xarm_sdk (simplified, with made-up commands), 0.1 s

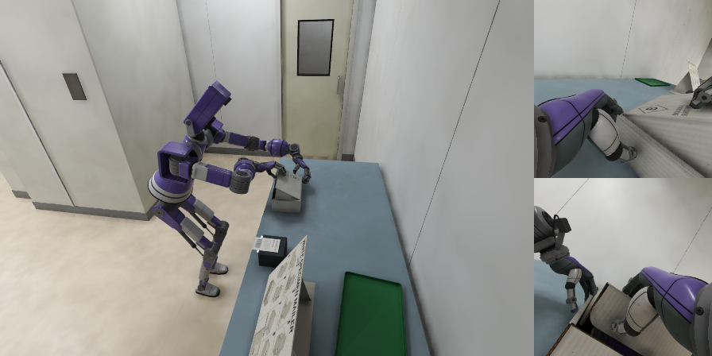R 529 78 126, 70 3 -72, 72 3 70, 39, tips 15 20 124, 21 74 125, 4 74 125, -13 74 121. L 627 146 58, -21 -72 -66, -89 42 -18, 55, tips 15 -12 124, 21 -82 125, 4 -82 125, -13 -82 121. Base. Camera 738 -1290 995, -18 82 -54, 98 18 -4
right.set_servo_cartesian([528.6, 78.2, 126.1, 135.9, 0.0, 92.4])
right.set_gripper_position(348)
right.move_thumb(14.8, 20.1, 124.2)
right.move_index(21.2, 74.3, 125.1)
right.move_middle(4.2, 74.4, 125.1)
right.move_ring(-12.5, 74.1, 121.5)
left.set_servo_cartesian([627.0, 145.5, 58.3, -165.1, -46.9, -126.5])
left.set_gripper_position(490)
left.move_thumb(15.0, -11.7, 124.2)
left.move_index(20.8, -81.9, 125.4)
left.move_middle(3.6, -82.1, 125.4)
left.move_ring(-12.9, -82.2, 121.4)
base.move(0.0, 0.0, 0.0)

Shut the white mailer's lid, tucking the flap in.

right.set_servo_cartesian([523.2, 77.2, 114.7, 137.9, -0.1, 92.4])
right.set_gripper_position(253)
right.move_thumb(14.8, 21.1, 124.2)
right.move_index(21.2, 73.3, 125.1)
right.move_middle(4.2, 74.3, 124.1)
right.move_ring(-12.5, 74.1, 121.4)
left.set_servo_cartesian([626.8, 145.5, 57.9, -165.1, -46.9, -126.5])
left.set_gripper_position(478)
left.move_thumb(15.2, -11.3, 124.8)
left.move_index(20.9, -78.6, 125.4)
left.move_middle(3.7, -82.2, 125.4)
left.move_ring(-12.9, -82.4, 121.4)
base.move(0.2, -0.2, 0.0)
